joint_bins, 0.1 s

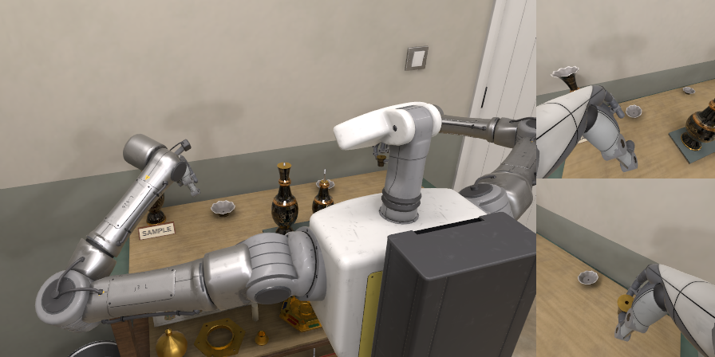R joints 70 80 -70 97 100 -42 24, 703 -366 924, -7 33 -94, 97 22 1, 15, tips 16 29 122, 18 72 123, 7 49 67, -11 46 60. L joints 21 74 8 133 85 -76 62, 531 317 1035, 0 -50 -87, -100 0 0, 30, tips 14 -19 122, 16 -83 124, 7 -47 80, -11 -44 71. Torso joints 605. Base. Camera -466 381 1593, 85 -23 -48, -27 -96 -3

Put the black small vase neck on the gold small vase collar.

131 130 128 140 121 126 142 0 128 128 128 128 128 128 128 128 128 128 128 128 128 128 128 128 128 128 128 74 128 128 128 128 128 128 128 128 128 128 128 128 128 128 128 128
